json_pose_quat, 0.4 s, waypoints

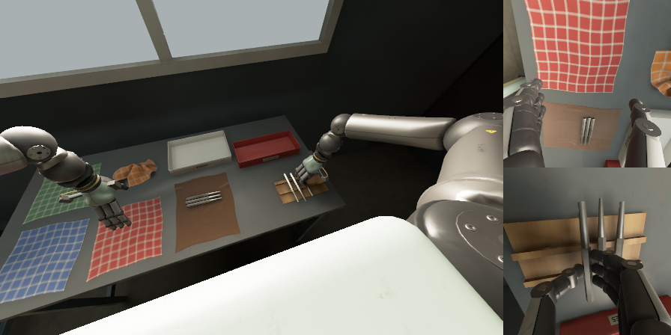R 451 -392 872, 0 20 -98, 1 98 20, 9, tips 0 -13 144, 23 13 146, 0 13 146, -23 13 146. L 498 339 987, 1 0 -100, 100 0 1, 126, tips 0 76 145, 23 -74 147, 0 -74 147, -23 -74 147. Base. Head -18 54. Camera 125 -24 1549, 56 -18 -81, -31 -95 0
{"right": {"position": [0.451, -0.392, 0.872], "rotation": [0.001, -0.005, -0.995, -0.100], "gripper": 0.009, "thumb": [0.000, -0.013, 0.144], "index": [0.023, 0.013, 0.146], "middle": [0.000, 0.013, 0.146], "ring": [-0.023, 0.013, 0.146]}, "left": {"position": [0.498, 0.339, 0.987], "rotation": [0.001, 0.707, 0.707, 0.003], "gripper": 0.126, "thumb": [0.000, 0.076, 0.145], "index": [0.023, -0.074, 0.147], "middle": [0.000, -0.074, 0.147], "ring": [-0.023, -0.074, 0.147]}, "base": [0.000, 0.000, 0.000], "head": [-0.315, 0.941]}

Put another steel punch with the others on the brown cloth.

{"right": {"position": [0.461, -0.343, 0.905], "rotation": [-0.002, 0.053, -0.994, -0.091], "gripper": 0.000, "thumb": [0.000, 0.000, 0.139], "index": [0.023, 0.003, 0.142], "middle": [0.000, 0.005, 0.143], "ring": [-0.023, 0.004, 0.143]}}
